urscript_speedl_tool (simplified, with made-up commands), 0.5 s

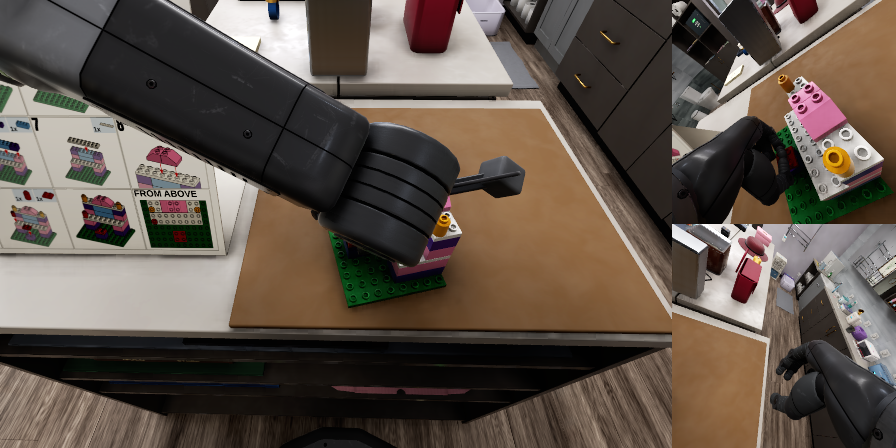R 298 74 303, 0 100 0, 38 0 93, 27, tips 15 25 125, 24 67 125, 6 68 126, -10 40 66, -22 39 59. L 25 347 245, 2 100 1, 22 1 -97, 0, tips 17 -38 104, 20 -49 104, 6 -44 75, -10 -40 66, -21 -39 60. Base. Head 2 42. Camera 389, -1 80 61, 100 1 0

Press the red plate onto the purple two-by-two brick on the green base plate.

right: speedl(in_tool([-0.001, -0.002, -0.001, 0.00, 0.00, 0.00]), a=5)
right: rq_move(182)
right: set_thumb([0.000, 0.000, 0.000])
right: set_index([0.000, 0.000, 0.000])
right: set_middle([0.000, 0.000, 0.000])
right: set_ring([0.000, 0.000, 0.000])
right: set_little([0.000, 0.000, 0.000])
left: speedl(in_tool([-0.002, 0.003, -0.014, 0.00, 0.00, 0.00]), a=5)
left: rq_move(254)
left: set_thumb([-0.001, -0.004, 0.001])
left: set_index([0.000, 0.000, 0.000])
left: set_middle([0.000, 0.000, 0.000])
left: set_ring([0.000, 0.000, 0.000])
left: set_little([0.000, 0.000, 0.000])
set_base([0.000, 0.000, 0.000])
set_head([0.00, 0.00])
